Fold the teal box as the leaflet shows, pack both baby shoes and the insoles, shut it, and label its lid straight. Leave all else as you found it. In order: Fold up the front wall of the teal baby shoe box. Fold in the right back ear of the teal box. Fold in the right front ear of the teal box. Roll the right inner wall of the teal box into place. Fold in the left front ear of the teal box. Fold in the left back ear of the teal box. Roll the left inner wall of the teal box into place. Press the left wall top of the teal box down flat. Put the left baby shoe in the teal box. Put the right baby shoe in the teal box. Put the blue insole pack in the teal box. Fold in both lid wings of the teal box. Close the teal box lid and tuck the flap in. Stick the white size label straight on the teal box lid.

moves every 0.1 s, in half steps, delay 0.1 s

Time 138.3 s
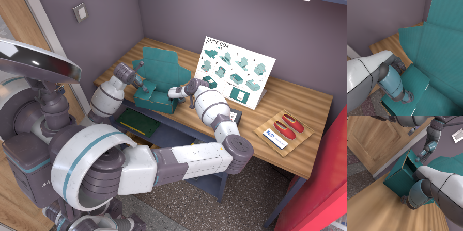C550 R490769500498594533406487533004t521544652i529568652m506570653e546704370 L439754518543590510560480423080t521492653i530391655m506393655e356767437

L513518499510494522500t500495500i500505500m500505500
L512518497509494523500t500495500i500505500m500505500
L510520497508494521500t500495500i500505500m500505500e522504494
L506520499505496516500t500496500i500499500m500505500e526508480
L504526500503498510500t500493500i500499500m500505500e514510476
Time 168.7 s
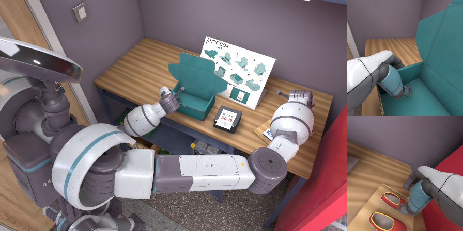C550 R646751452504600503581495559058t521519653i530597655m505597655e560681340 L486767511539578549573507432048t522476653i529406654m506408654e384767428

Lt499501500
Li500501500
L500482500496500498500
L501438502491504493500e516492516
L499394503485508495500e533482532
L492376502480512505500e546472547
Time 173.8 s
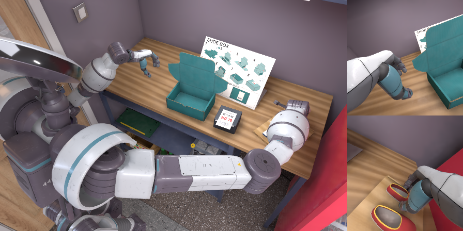C550 R647766452504600503578495563038t521527653i530585654m506586654e558687343 L458724523531595502452517414060t521482653i530402654m506402655e340745472

R500404500e515454477
R497374499500498500500e516444472
R484378500500494500500e512452472
R454402504500480500500e511462459
R423426511500466500500
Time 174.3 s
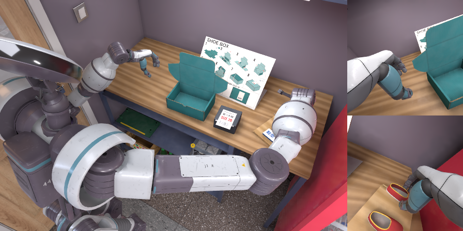C550 R646745452505600503577494564036t521529653i530585654m506585654e561678338 L458724523531595502452517414060t521482653i530402654m506402655e340745472

R398464511498456501500
R384484515499450503500
R377496516499446503500 L500498500
R375502516499444503500e499502470
R377500516501446502500e498500478
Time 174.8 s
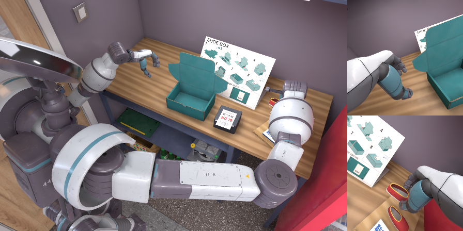C550 R621734456504600504548495587036t521529653i530585654m506585654e561675326 L458724523531595502452517414060t521482653i530402654m506402655e340745472

R376500515499446503500e499504487
R375502516499446503500e498510497
R375506516499446503500e498512501
R378502518500446504500e499512510
R377502516499446503500e499514519 Le496496505
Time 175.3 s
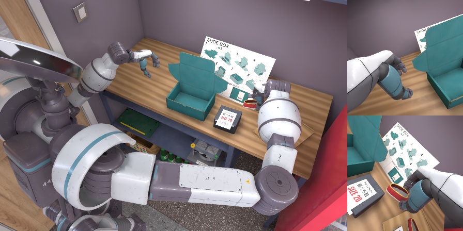C550 R590734460502600505504495600036t521529653i530585654m506585654e561676322 L458724523531595502452517414060t521482653i530402654m506402655e340745472

R376502517499446503500e497516527
R376498522499446503500e498514536
R378504530499450503500e497518550
R383508541499456503500e494520561
R386504555499462503500e491518575
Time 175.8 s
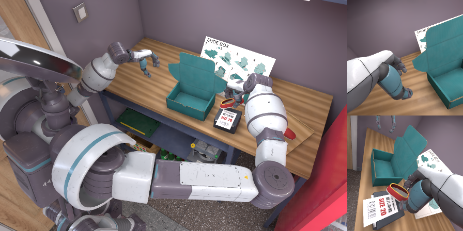C550 R557735467499600505456495590036t521529653i530585654m506585654e560680332 L458725523531595502452517414060t521482653i530402654m506402655e339744473

R391502564498468501500e490518585
R393508567498470501500e487520591
R396504568500472500500e482518592
R397500570501472502500e477512595
R396504568501472502500e472512598
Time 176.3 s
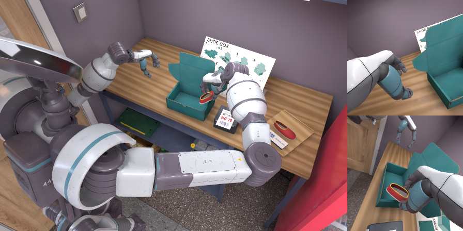C550 R533735481497600504435495576036t521529653i530585654m506585654e558684350 L458724524531595502453517414060t521482653i530402654m506402655e339744473

R396508568501472502500e468514600
R401512568500474500500
R417536556500478500500
R438558541500484500500
R468550521
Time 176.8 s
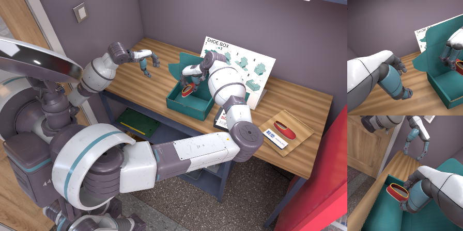C550 R508739499495600503419495559036t521529653i530585654m506585654e550688374 L458724524531595502453517414060t521482653i530402654m506402655e339744473

R490520506502498499500
R502498499
hold
hold
hold
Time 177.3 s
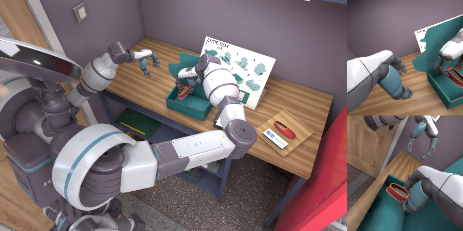C550 R504745501496600503417495556036t521529653i530585654m506585654e548691378 L458724523531595502452517414060t521482653i530402654m506402655e339744472

R501532502
R500564500e491524501
R499588498e487534501
R501576502e487532501
R500558500e487526501
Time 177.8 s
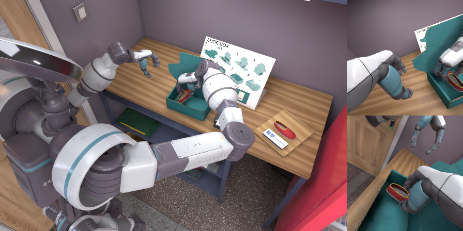C550 R504755501496600503417495556036t521529653i530585654m506585654e546696378 L458725523531595502452517414060t521482653i530402654m506402655e339744472

R499540498e491518501
R500524500e496510500
R499524498t501508499i499494499m500498499
R500516500t500503500i500498500m500499500
Rt500499500i500501500m500501500
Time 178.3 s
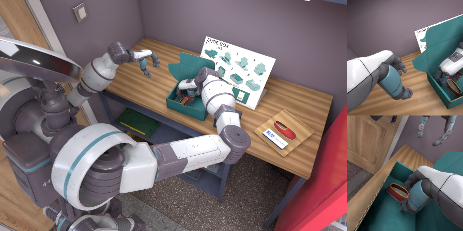C550 R504766501496600503417495556036t521529653i530585654m506585654e544701378 L458725523531595502452517414060t521482653i530402654m506402655e339744472

hold
Ri500501500m500501500
Rt500499500i500501500m500501500
Rt500498500i500503500m500503500
Rt500494500i500508500m500508500
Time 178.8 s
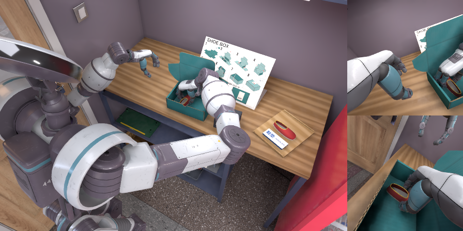C550 R504766501496600503417495556040t521526653i530587655m506587654e544701378 L458724523531595502452517414060t521482653i530402654m506402655e339744472

Rt500494500
Rt500497500
hold
hold
R500494500
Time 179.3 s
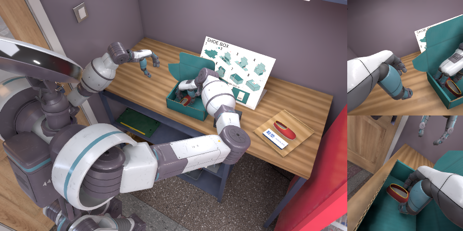C550 R504766501496600503417495556053t521521653i530595655m506595655e544701378 L458724523531595502452517414060t521482653i530402654m506402655e339744472

R500462500
R500426500
R500402500e519454501
R499402498e518452503
R500402500e516452504
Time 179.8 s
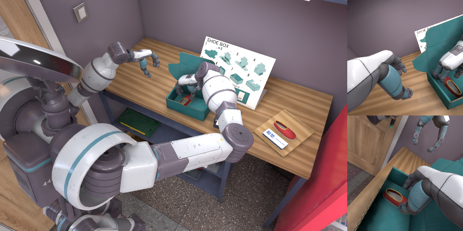C550 R504754501496600503417495556053t521521653i530595655m506595655e546695378 L459724523531595502452517414060t521482653i530402654m506402655e339744472

R507408496e515458498
R539438475498510501500e525470464
R577474450498520501500e536482428
R601498431498526501500e540492402
R605496429501526502500e536490400
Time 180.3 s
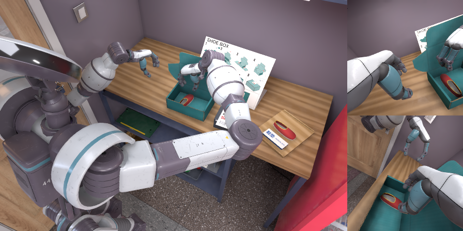C550 R511736497496600503421495561053t521521653i530595655m506595655e552686371 L458725524531595501452517414060t521482653i530402654m506402655e339744472

R601494431501528502500e530488401
R598496433500528500500e525488404
R599496435500528500500e521486409
R600496434500526500500e517484414
R603496435500528500500e513482416
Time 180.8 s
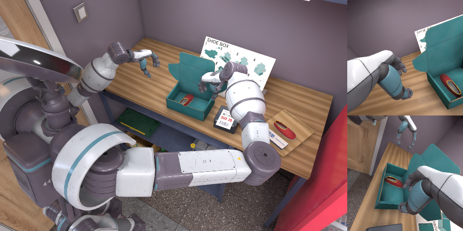C550 R536735479497600505438494578053t521521653i530595655m506595655e559683346 L458724523531595502452517414060t521482653i530402654m506402655e339744472

R603496439500532500500e509482420
R605498445500540500500e506482424
R609500452498548501500t500499500m500501500e503482431
R610502458499554498500e504480440
R610502466499556498500e502480448
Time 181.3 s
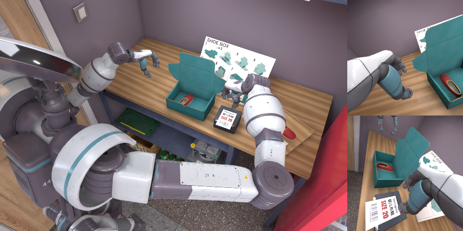C550 R562735464497600505466494594053t521521653i530595655m506595655e561679326 L458724523531595502452517414060t521482653i530402654m506402655e339744472

R608502467499558498500
R607500469502558499500i499501500
R607502469502558499500
R607504469501558497500
R607502469499558498500e500488488
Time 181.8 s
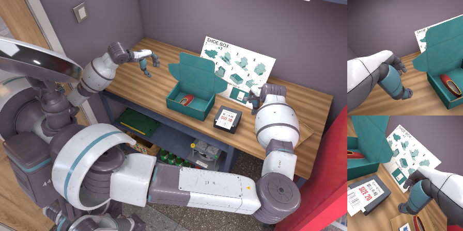C550 R590735454500600505515495599055t521520653i530595655m506596655e560675316 L458724523531595502452517414060t521482653i530402654m506402655e339744472

R607504469499558498500t500499500m500501500e501488495
R609502468499560498500
R609506468499560498500
R608512471501558497500
R600530473501554497500
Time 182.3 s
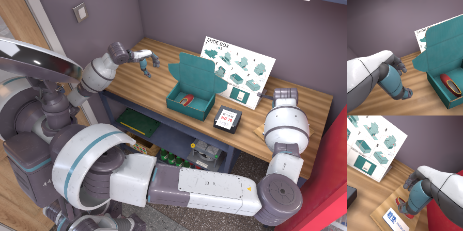C550 R620736445502600504566496575056t521520653i529596655m506597655e561674316 L458724523531595502452517414060t521482653i530402654m506402655e339744473

R570564482499538498500e498520529
R537588492498520497500e496526525
R512570497498508497500
R501534502
hold
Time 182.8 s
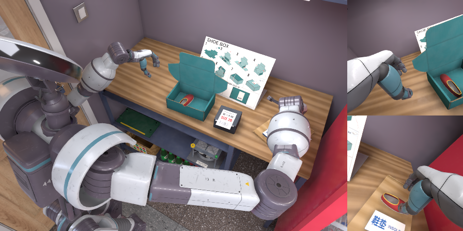C550 R632750441503600503581496558056t521520653i529596655m506597655e560679320 L459725524531595502452517414060t521482653i530402654m506402655e339744472

hold
hold
hold
hold
hold
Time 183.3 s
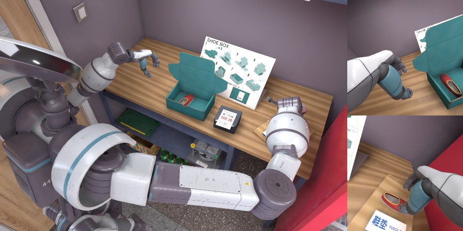C550 R632750441504600503581495558056t521520653i529596655m506597655e560679321 L458724523531595502452517414060t521482653i530402654m506402655e339744472

R500500500
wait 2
R498534497500502500500
R493564492500504500500
R493570492
R499546498
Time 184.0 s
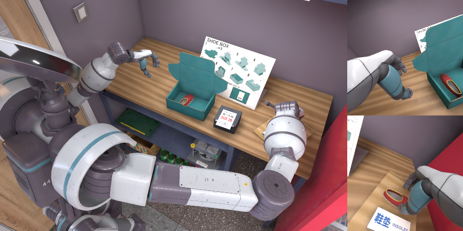C550 R631759440504600503582495557056t521520653i529596655m506597655e560682321 L458725523531595502452517414060t521482653i530402654m506402655e339744472

R501534502
R498534501t500502500i500498500m500498500
R498522501t500506500i500495500m500495500
Rm500495500
Rt500505500i500495500m500495500
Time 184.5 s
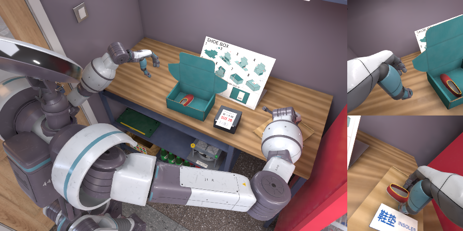C550 R631766440504600503582495556050t521523653i529593655m506594655e559686322 L458724523531595502452517414060t521482653i530402654m506402655e339744472

Rt500504500i500495500m500495500
Rt500504500i500495500m500495500
Rt500504500i501495500m500495500
Rt500502500i500499500m500499500
Rt501506499i500497499m500499499
Rt501511498i500494499m500498499
R500492500t501512497i500493498m500496498
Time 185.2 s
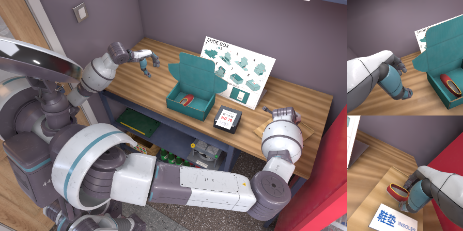C550 R631766440504600503582495556041t521527654i530587655m506588655e559686322 L458724523531595502452517414060t521482653i530402654m506402655e339744472

R500452500t501513498i500492499m500495499e506476490
R500404500i500491498e510458482
R496374500500498500500m500495499e510450478
R485380502500492500500i500492498e507456480
R457400514500476500500
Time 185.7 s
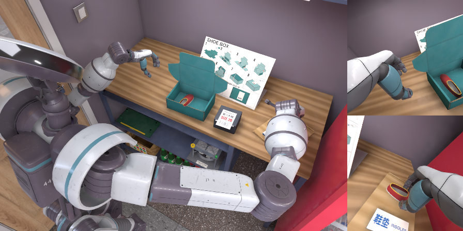C550 R631751440505600503582495557036t522529653i530585654m506587654e560679319 L459724523531595502452517414060t521482653i530402654m506402655e339744473

R428426524498460501500
R403464529498448501500
R396486533501442502500
R392498533501440502500
R390500534499440503500e501498502
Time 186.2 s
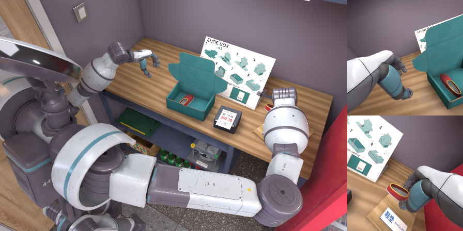C550 R613735446504600504558494581036t522529653i530585654m506586654e560674314 L458724523531595502452517414060t521482653i530402654m506402655e339744472

R390502534499440503500e502500511
R390502534499438503500e501504518
R390502537501438502500e501512525
R391502536501440502500e500514532
R390504534499440503500e501518541
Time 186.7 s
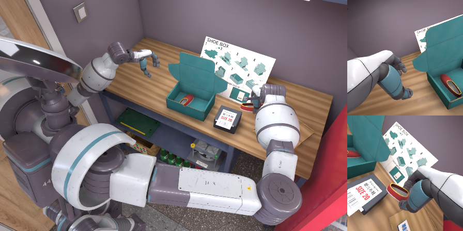C550 R586734455501600505510495599036t522529653i530585654m506586654e561674316 L458724523531595502452517414060t521482653i530402654m506402655e339744472

R390502537499440503500e502518550
R387504541499440503500e499522561
R387504548498442501500e497524574
R389502556500446500500e492522586
R391508564498452501500e490524597
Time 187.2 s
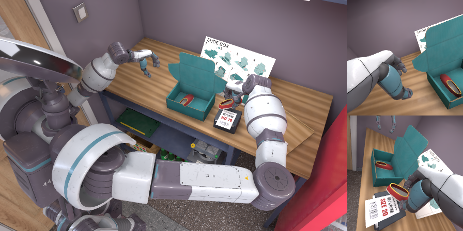C550 R559734465499600505460495591036t522529653i530585654m506586654e561679329 L459724523531595502453517414060t521482653i530402654m506402655e339744473

R395506571499456503500e486522603
R397508574499460503500e482520608
R399508573500460500500e476518609
R404510573500462500500e470516606
R419538559500470500500
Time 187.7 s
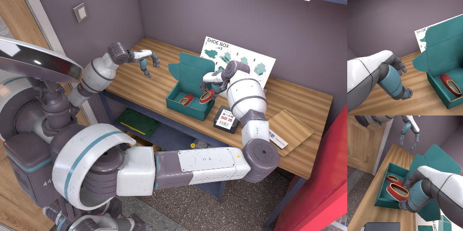C550 R533736483496600504428495569036t522529653i530585654m506586654e557684354 L459724523531595502453517414060t521482653i530402654m506402655e339744473

R439564543498478501500
R468550521500488500500
R489518509
hold
hold
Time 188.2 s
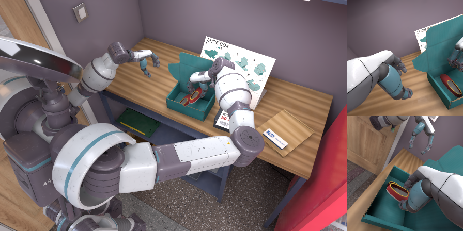C550 R520745493496600503417495556036t522529653i530585654m506586654e552690369 L459724524531595502452517414060t521482653i530402654m506402655e339744473

Rt500511497
hold
R500506500
R502532499
R502562499
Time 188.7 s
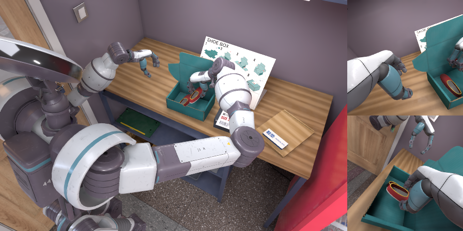C550 R520745493496600503417495556036t521530653i530585654m506586654e552690369 L458724524531595502452517414060t521482653i530402654m506402655e339744472

R500582500e488532503
R498578501e488528503
R498558501e490520503
R499538498
R502526499
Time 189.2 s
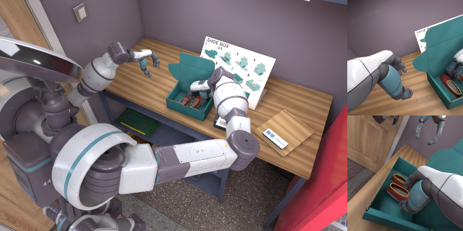C550 R520762493495600503417495556036t521530653i530585654m506586654e549697369 L459724524531595502452517414060t521482653i530402654m506402655e339744472

R500522500t500508498i500495499m500497499
R500514500t500503500i500498500m500499500
Rt500499500i500501500m500501500
hold
Ri500501500m500501500
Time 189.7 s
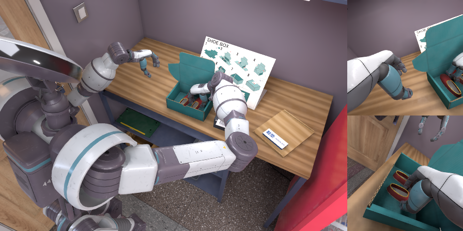C550 R520767493496600503417495556038t521528653i530585655m506587654e548699369 L458724523531595502452517414060t521482653i530402654m506402655e339744472

Rt500500499i500501500m500501500
Rt500498500i500503500m500503500
Rt500494500i500508500m500508500
Rt500492501i500508500m500509500
Rt500495500m500508500
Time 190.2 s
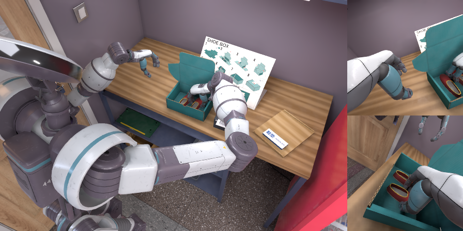C550 R520767493496600503417495556045t521525653i530590655m506591654e548699369 L458724523531595502452517414060t521482653i530402654m506402655e339744472

Rt500499500i500502500m500505500
hold
R500494500
R500462500m500500499
R500426500m500497500
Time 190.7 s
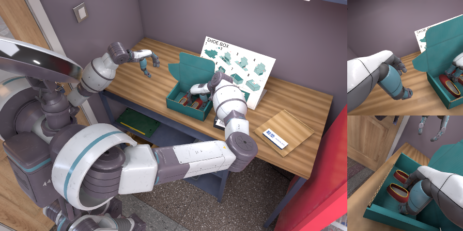C550 R520766493496600503417495556056t521521653i530595655m506599654e548699369 L458724523531595502452517414060t521482653i530402654m506402655e339744472

R500402500e518454499
R500402500m500497500e518452499
R498402501e515454503
R505410497498502501500m500499500e516460495
R541438471500514500500e524470458
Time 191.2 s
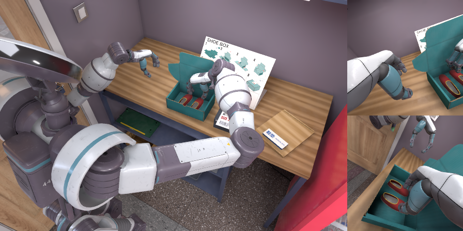C550 R520745493496600503417495556054t521521653i530595655m506596654e552689368 L458724523531595502452517414060t521482653i530402654m506402655e339744472

R579472444500530500500e531480415
R601492424501538502500e533486390
R602494421501540502500e529484388
R601496424501540502500e522484392
R600494430500540500500t500499500e517482395
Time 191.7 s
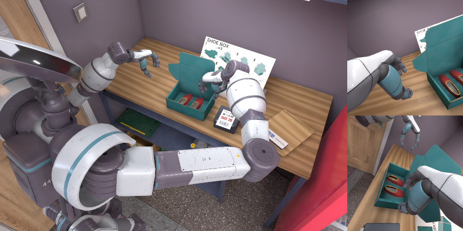C550 R537736479497600504433495574054t521521653i530595655m506595654e558683349 L459724523531595502452517414060t521482653i530402654m506402655e339744472

R603494430500544500500e513478400
R601502431498550501500t500498500i500501500m500501500e508478403
R601502436500556500500e505476409
R598502442500560500500i500502500m500502500e501476418
R596508446500560500500e497480428
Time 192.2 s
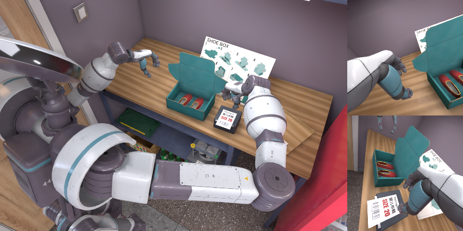C550 R563735462498600505468494595056t521520653i530596655m506596654e561678324 L458724524531595502452517414060t521482653i530402654m506402655e339744473

R593504450500560500500t501499500i500502500m500502500e496480438
R593504450499560498500t500498500
R592508448499560498500
R593506450501560497500t500498500i500502500m500502500
R593506450501560497500
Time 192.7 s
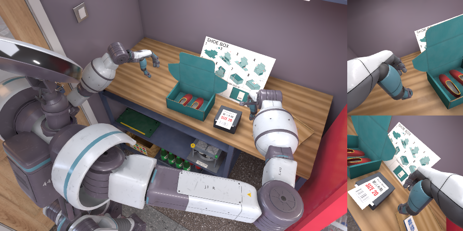C550 R586737448500600505521495598060t521518653i530598655m506598654e559674308 L458725523531595502452517414060t521482653i530402654m506402655e339744472

R593508450499560498500t500498500
R594508451499560498500i500501500m500501500e498494485
R594516451499560498500t500498500i500502500m500502500e499496491
R591532453499558498500
R563568465499542498500m500501500
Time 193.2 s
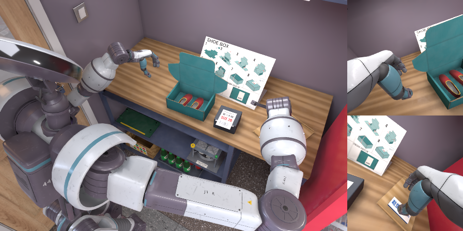C550 R610739434503600504567495574064t521516653i530600655m506600654e558672302 L458724523531595502452517414060t521482653i530402654m506402655e339744472

R537592483499524498500
R511574496
R503532501
hold
hold
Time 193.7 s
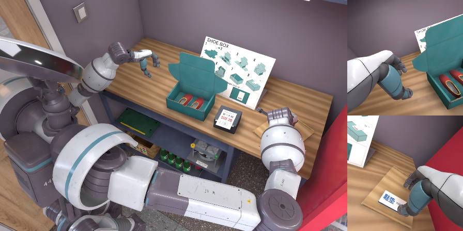C550 R619753429503600503581495559066t521515653i530601655m506601654e558677304 L459724524531595502452517414060t521482653i530402654m506402655e339744473

hold
hold
R496534500500502500500
R488564500t500501500
R487566498i500499500m500499500
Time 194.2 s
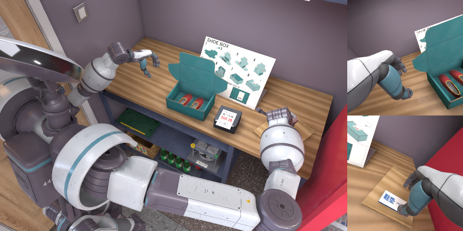C550 R619755429504600503581495559066t521515653i530601655m506601654e558678305 L458724523531595502452517414060t521482653i530402654m506402655e339744473

R497538499i500498500m500498500e499506505
R500522500t500503500m500499500
R500522500t501507500i500496500m500498500
R501518502t500502500i500498500m500498500
R508506505t500504500i500497500
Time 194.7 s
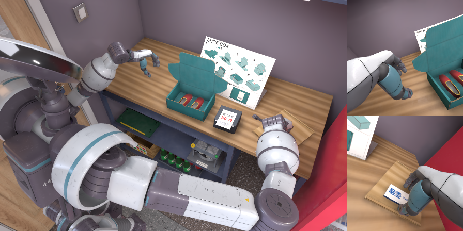C550 R617766429504600503581495558061t521518653i530599655m506600654e558681306 L458724523531595502452517414060t521482653i530402654m506402655e339744472

R510500508t499500500i500499500
R510502508t500502500i500497500m500496500
R505508504t500503500m500498500
R502514499t501510499i500493499m500497499
R501516497t501517498i500490499m500495499
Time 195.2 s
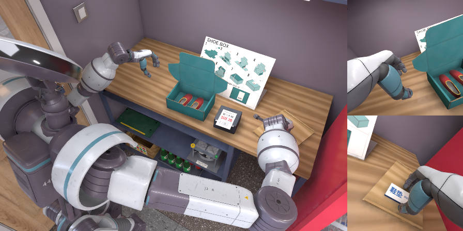C550 R619767431504600503581495558055t521520653i530595655m506596654e558682309 L458724523531595502452517414060t521482653i530402654m506402655e339744472

Rt501515498
Rt501516498i500492499m500495500
R503506501i499491499
R503466501t502516497i499489498m500495499
R503420501t502517497i500489498m500495499
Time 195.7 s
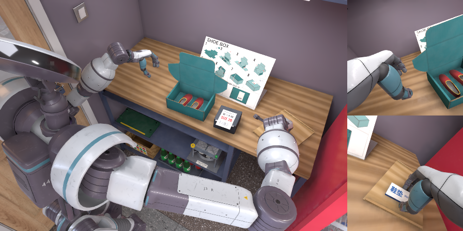C550 R619767430503600503581496558045t521526653i530590654m506592654e558682309 L458724523531595502452517414060t521482653i530402654m506402655e339744472

R499380503i500489498m500494499
R487378505502498499500t501512498m500492499e505454481
R461398516500488500500t501512498i500490498
R438422532498480501500t501513498i500490498m500492498
R413454549498472501500t501514497i500490498m500492498
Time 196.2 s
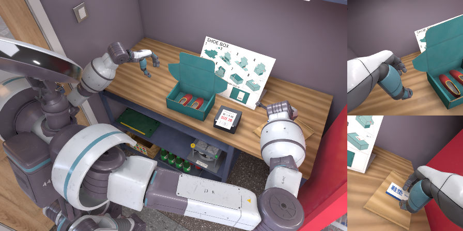C550 R616743432504600504579494560037t522531652i530586654m506590655e559674304 L458724523531595502452517414060t521482653i530402654m506402655e339744472

R400480554500468500500
R394494556500466500500
R394494556500466500500e504502526
R392494557501466502500e505502532
R392496557501466502500e504504535
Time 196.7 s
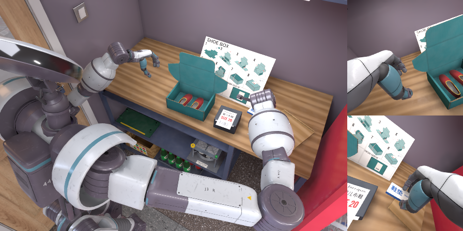C550 R592736445504600504560494580036t521531653i530586654m506589655e559674308 L458724523531595502452517414060t521482653i530402654m506402655e339744473

R392500557499466503500e505510541
R395494557500466500500
R395498557500470500500
R395496557501472502500
R395498557499478503500e500512563
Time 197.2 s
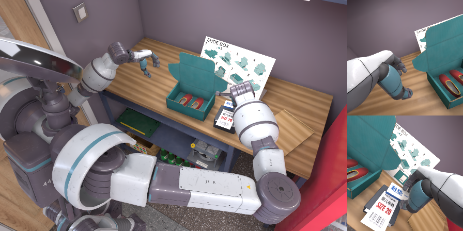C550 R565735460503600505535494593036t521531653i530586654m506589655e561676318 L459724523531595502452517414060t521482653i530402654m506402655e339744473

R396502559499486503500e498512568
R395502562501494502500e496516576
R395506562e494524580
R395504562e490526585
R398502563e484524588
